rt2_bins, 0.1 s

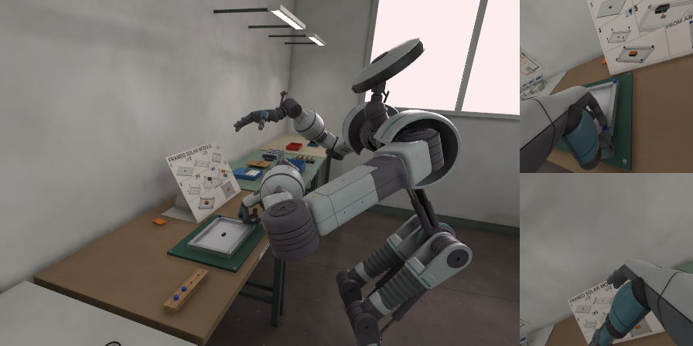R 609 -338 1165, 49 76 -43, 82 -57 -9, 119, tips 21 -14 152, 30 130 154, 6 130 155. L 564 6 829, -3 0 -100, -98 -21 3, 1, tips 24 -43 133, 27 -74 136, 9 -56 79. Camera 549 1076 1385, 0 -95 -30, -100 -1 4

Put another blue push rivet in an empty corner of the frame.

0 128 128 128 128 128 128 0 128 128 128 128 128 128 128 128 128 128 128 128 128 128 128 250 128 129 128 128 128 128 128 128 128
